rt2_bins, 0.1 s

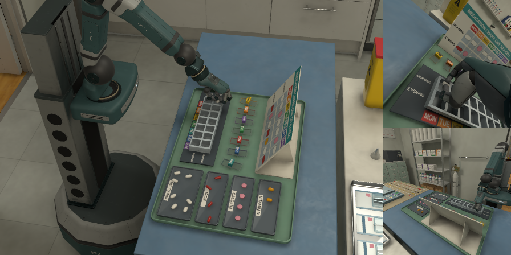R 517 -18 32, 1 5 -100, 99 -14 0, 0, tips 17 34 107, 19 55 108, 6 44 65. Base. Camera 780 -1377 1275, -19 69 -70, 97 23 -3

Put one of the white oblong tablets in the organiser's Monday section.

0 128 128 128 128 128 128 239 128 126 128 128 130 128 128 128 128 128 128 128
